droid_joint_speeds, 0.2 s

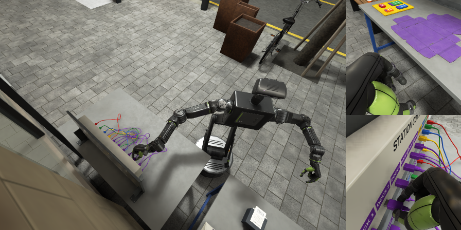R joints 56 67 -41 57 25 -76 115, 495 -758 208, 49 -27 -83, -46 -89 1, 3, tips 17 35 124, 18 61 126, 7 46 62, -10 43 56, -22 42 51. L joints -43 59 48 122 60 -53 64, 397 458 181, 40 -44 -80, -74 -67 0, 18, tips 15 -24 124, 15 -70 125, 7 -43 74, -10 -41 66, -21 -39 59. Torso joints 457. Base. Camera 841 -518 1310, -57 -3 -82, -17 98 8

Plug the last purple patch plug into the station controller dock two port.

[-0.07, 0.06, 0.02, 0.09, 0.04, -0.01, 0.05, 0.92, 0.000, -0.038, 0.006, -0.001, 0.035, 0.003, 0.000, 0.000, 0.000, 0.000, 0.000, 0.000, 0.000, 0.000, 0.000, 0.00, -0.01, 0.01, 0.01, 0.00, 0.00, -0.01, 0.82, 0.000, 0.000, 0.000, 0.000, 0.000, 0.000, 0.000, 0.000, 0.000, 0.000, 0.000, 0.000, 0.000, 0.000, 0.000, 0.000, 0.000, 0.000, 0.01]
